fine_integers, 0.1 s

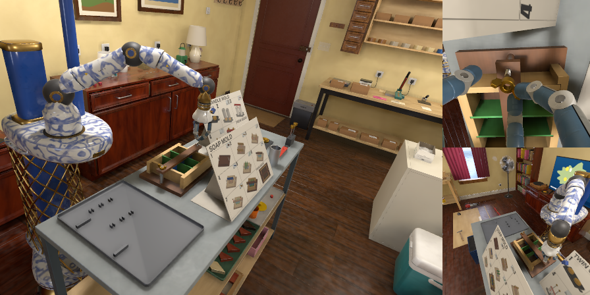R 516 377 976, -2 -1 -100, 87 -49 -1, 28, tips 0 -51 147, 7 3 146, -8 2 146. Base. Camera 1133 -594 1549, -40 79 -47, 85 51 13
51621,37747,97627,27152,15792,-295,2766,0,-5051,14665,654,265,14572,-754,244,14636,0,0,0

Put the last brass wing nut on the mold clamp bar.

51412,37719,97098,27132,15781,-602,3465,0,-5067,14665,-1328,137,13424,1202,51,13544,-2,3,0
